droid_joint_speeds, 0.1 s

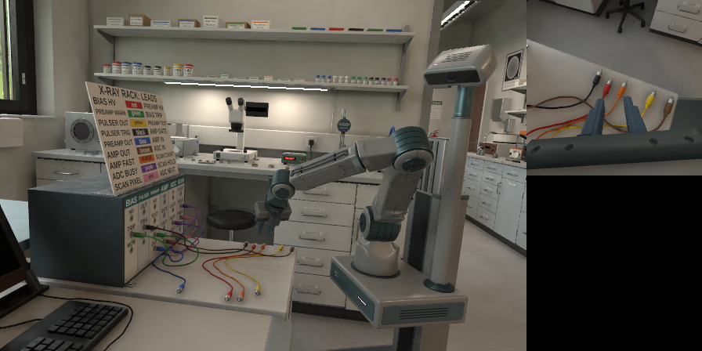R joints -78 45 -89 125 12 44 70, 446 -57 85, 7 -61 -79, -99 -12 0, 27. Torso joints 301. Base. Camera 711 1079 439, -21 -97 -15, -98 21 6

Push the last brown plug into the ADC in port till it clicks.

[-0.29, 0.28, -0.29, 0.42, 0.13, 0.38, 0.48, 0.75, 0.000, 0.000, 0.000, 0.00]
